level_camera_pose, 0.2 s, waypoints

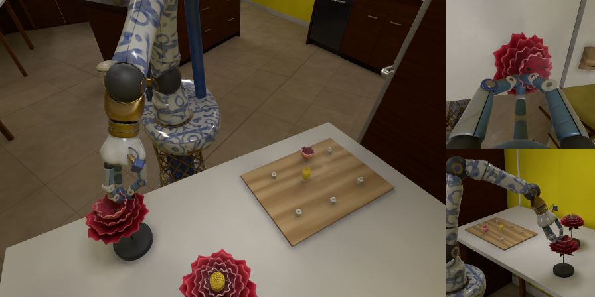R -244 445 321, -19 90 -40, -97 -23 -5, 0, tips 0 -8 146, 8 4 147, -7 4 146. Base. Camera 619, -2 69 73, 100 3 0
R439611330481590460403477495000t500500500i500500500m500500500 B500500500

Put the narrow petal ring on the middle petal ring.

Rt500499500
